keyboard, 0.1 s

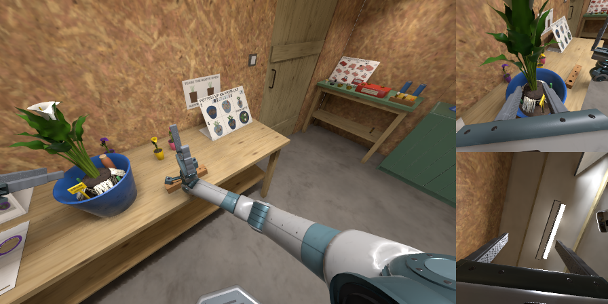R -166 308 419, 0 -100 1, 49 -1 -87, 128. L -567 375 316, 15 54 83, 98 1 -19, 56. Base. Camera 675, 0 66 75, 100 0 0

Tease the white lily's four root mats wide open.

-
